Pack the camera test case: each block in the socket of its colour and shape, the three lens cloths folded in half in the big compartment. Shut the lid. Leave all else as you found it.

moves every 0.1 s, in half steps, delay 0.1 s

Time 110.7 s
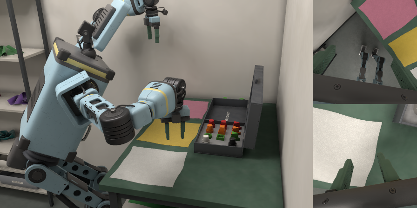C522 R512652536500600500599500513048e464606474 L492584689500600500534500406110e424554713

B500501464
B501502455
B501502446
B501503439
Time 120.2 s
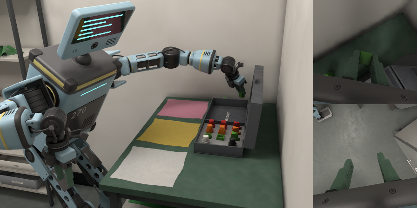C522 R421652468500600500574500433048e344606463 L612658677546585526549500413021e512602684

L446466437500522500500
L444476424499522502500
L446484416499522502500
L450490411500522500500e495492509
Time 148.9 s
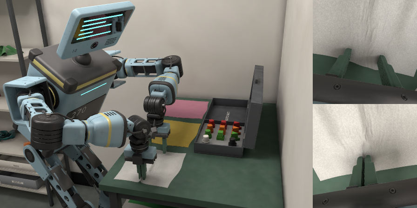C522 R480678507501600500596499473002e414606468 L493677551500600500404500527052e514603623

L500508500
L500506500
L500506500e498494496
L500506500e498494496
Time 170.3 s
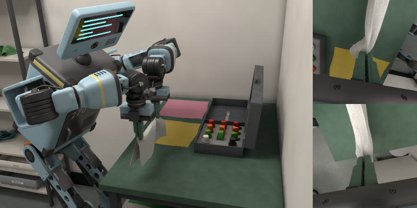C522 R480635507500600500596500473002e411586470 L494636550500600500404500527002e511582626

hold
hold
hold
hold
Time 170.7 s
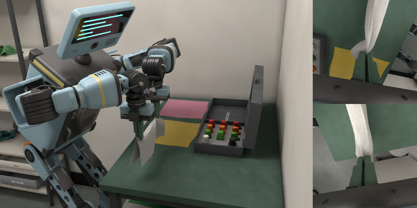C522 R480635507500600500596499473002e411586470 L494636550500600500404500527002e511582626

hold
hold
B500500501
B501502507
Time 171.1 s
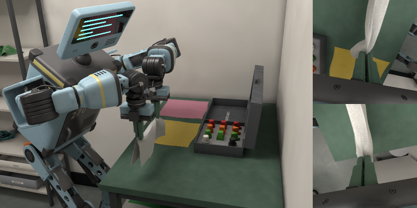C522 R480635507500600500596499473002e411586470 L494636551500600500404500527002e511582626

B502505520
B502509535
B503513549
B504515560
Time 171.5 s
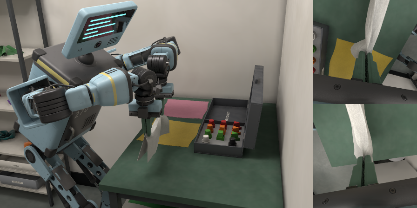C522 R492635519501600500598499482002e427586476 L501636564501600500402500518002e510582640

B504517567
B504518571
B504518570
B504516566
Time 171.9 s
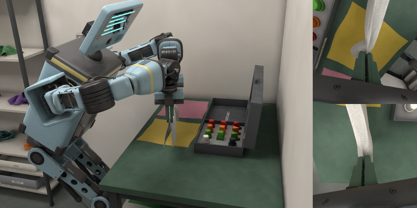C522 R511635544500600500600500500002e451586488 L512636590500600500400500499002e507582663

B504514558
B503512548
B502509534
B502505519
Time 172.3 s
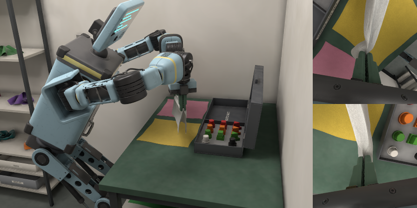C522 R523635570500600500599500517002e475586506 L516636616500600500401500483002e500582689

hold
hold
hold
hold
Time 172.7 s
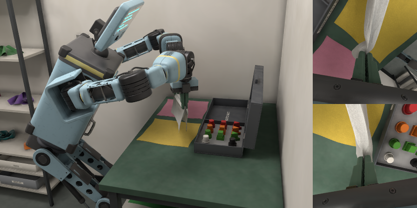C522 R525635573501600500598499519002e479586510 L517636618500600500402500481002e498582693

hold
hold
hold
hold
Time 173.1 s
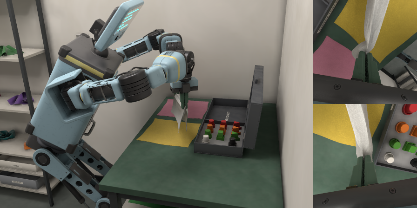C522 R525635573501600500598499519002e479586510 L517636618500600500402500481002e498582693

hold
hold
hold
hold
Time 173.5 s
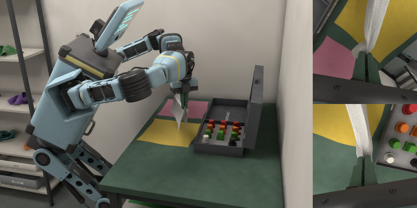C522 R525635573501600500598499519002e480586510 L517636618500600500402500481002e498582693

hold
hold
hold
hold
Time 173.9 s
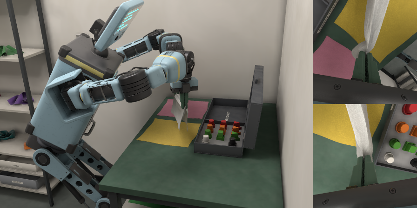C522 R525635573501600500598499519002e480586510 L517636618500600500402500481002e498582693

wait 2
R503500503500502500500 L506500502500502500500
R507498504500506500500 L512498505501506498500
R513498506501506498500 L517498507503506500500
R519498509503506497500 L525496511504506498500
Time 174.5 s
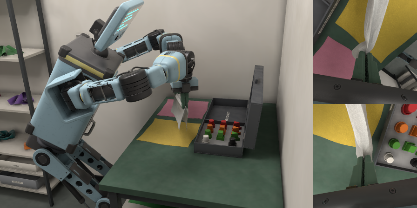C522 R526635574501600500599499516002e480586511 L519636619501600501401501484002e498582693

R526496513505508497500 L536496516504508495500
R531494516507510495500 L547494520505510494500
R538494520507512492500 L557494523508512494500
R544494523507512492500 L565492526509512492500
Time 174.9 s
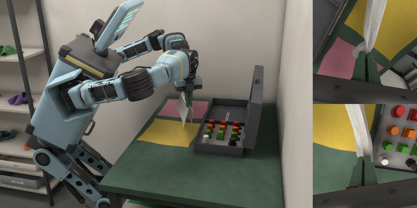C522 R532634577504600504599496510002e482586514 L527635623504600504401504490002e498583692

R547492525508514491500 L570492527508512491500e499496492
R548490527506514490500 L573492529508514491500e498496493
R550490528506514490500 L573490529506516490500e501498490
R550492528506514490500 L573492529508514488500e502502489
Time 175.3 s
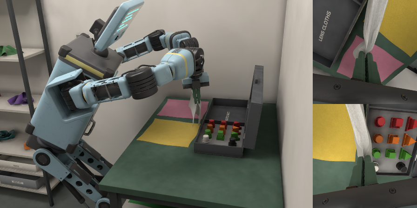C522 R542632583511599509599489499002e486587520 L543633629510599509401510501002e498583690

R551494529506514487500 L573492529508512488500e501504490
R553496531506514484500 L573494529508512485500e502502489
R554498532505512483500 L574498531505512483500e501506498
R554498532503510481500 L576498532503512479500e502506504
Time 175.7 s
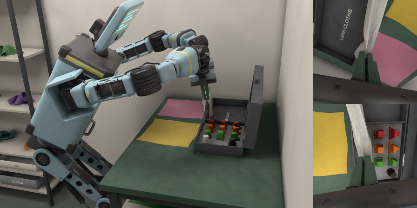C522 R552631589520597512598481489002e488587526 L557632634519597512402518510002e499583688

R556502533501510477500 L574502534501510477500e501508511
R559504533500510473500 L572502534500508473500e501508520
R560506534498508472500 L573506535498508472500e500514527
R559508536497506470500 L572510534497506470500e502516525
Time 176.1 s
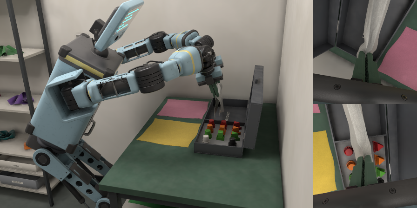C522 R566631597538592511591464481002e492587536 L575632642538592511409536519002e499586691

R559510536495506469500 L570512535495504469500e498516533
R557510535494506468500 L566510534494506468500
R553510531494504471500 L560508532495504469500
R546510527493504475500e507506543 L553510528494504473500
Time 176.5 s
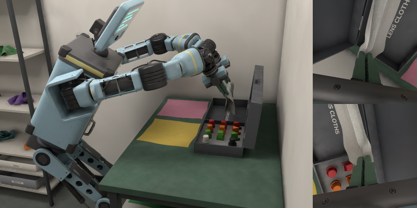C522 R577633604556583506582446479002e494589543 L588634648556583506418553521002e499589695

R540508522494504479500 L547506523496504478500
R534504519496502480500 L538506520496502480500
R526506515496502483500 L531506516496502483500
R520504510496502489500 L522504511496502489500
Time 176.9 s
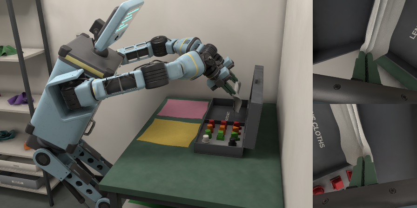C522 R586634610569573502572433480002e495591552 L599636653569573502429567520002e500593699

R515504508498502493500 L515504508498500493500
R510502504500500494500 L509502505500500494500
L506500502
R500498500498500499500
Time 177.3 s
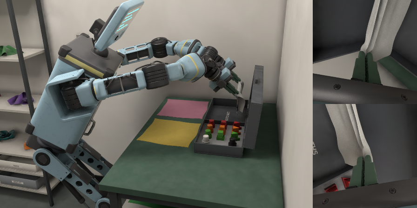C522 R590635612573568501567428480002e496592555 L602636655573568500433572520002e500595701

hold
hold
hold
hold
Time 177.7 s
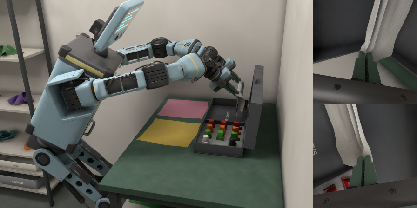C522 R590635612573568500567428481002e496592555 L603636655573568500433572520002e500595701

R500500497
hold
hold
hold
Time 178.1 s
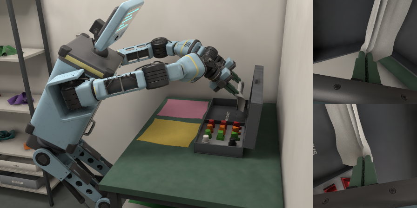C522 R590635611574568500567428481002e496592555 L603636655573568500433572520002e500595700

hold
hold
hold
hold
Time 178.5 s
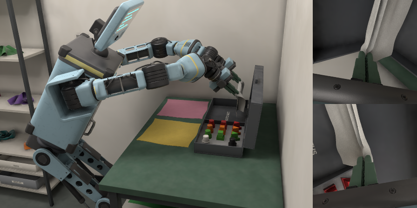C522 R590635611573568500567428481002e496592555 L603636655573568500433572520002e500595700

hold
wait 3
R498504499 L499504502
R496510499500500503500 L496510502500500503500
R493520499502500504500 L493520502502500504500
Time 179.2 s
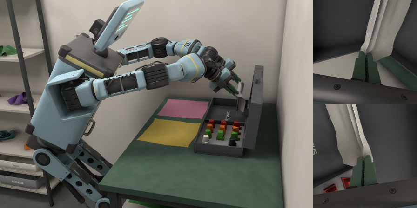C522 R589636611573568500567428481002e496592555 L602637655573568500433572520002e500595701

R490526499502502507500 L490526502503500505500
R490530499 L489530501502500507500
R493530499500500503500 L493530499
R500528497500500500500 L501528498500500500500
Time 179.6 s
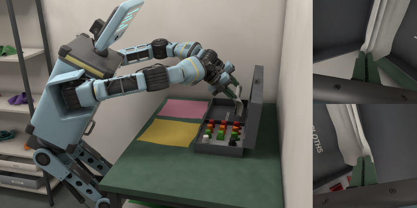C522 R587641611571571501569431480002e496595554 L600642655570571501430569521002e500597701

R510524495498500496500e502508507 L511526496498500496500e501512496
R515522495495502493500 L517522496497500492500e502512494
R518518495497502492500 L518518495498500490500e501512493
R519516493497502492500 L520516496498502490500
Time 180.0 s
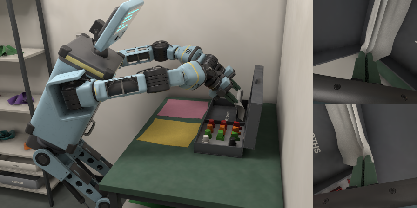C522 R590647610573568499567428480002e497598556 L603648654573568499433572519002e501601700

R518516492495500490500 L518516495498502490500
R510520495 L513522498498500493500
R504520498 L506518500
R496518502502502501500 L496516502500500503500
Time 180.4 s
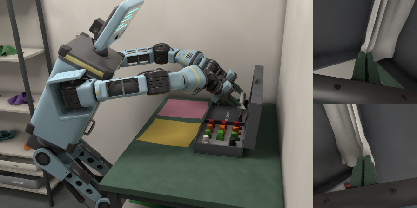C522 R593650609576565498564425482002e497600557 L606652653576565498437575519002e501603698

R489516504503502505500 L488516505502500507500
R482514505502500510500 L483514507502500510500
R479512506502500513500 L481514507504500511500
R476512506502500513500 L478512507504500511500
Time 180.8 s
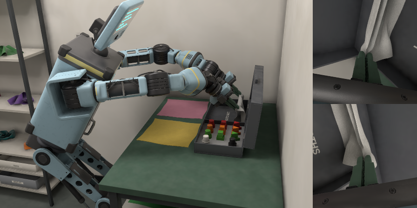C522 R590654610573569499567429480002e497601557 L603655654573569499433571520002e501604699

R476514506504500511500 L476512506504500514500
R476514506505500512500 L475514507504500514500
R476514506504500514500 L475514507504500514500
R476512506504500514500 L478514507505500512500
